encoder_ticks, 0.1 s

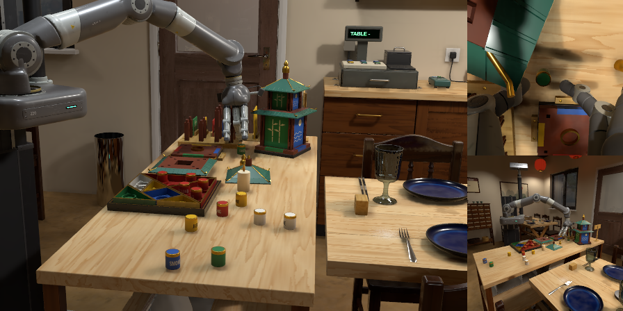R joints -77 65 -10 55 -15 64 119, 321 713 76, 15 6 -99, 44 -90 1, 46, tips 0 -36 175, 30 123 159, 0 33 178, -30 125 157. Torso joints 817. Base. Camera 1417 -949 515, -54 80 -25, 83 56 2
1174,2791,1937,2670,1878,2771,3399,46,0,-36,175,30,123,159,0,33,178,-30,125,157,817,0,0,2048

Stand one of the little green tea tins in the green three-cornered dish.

1172,2790,1938,2681,1884,2747,3410,46,0,-36,175,30,126,156,0,33,178,-30,125,157,817,0,0,2048
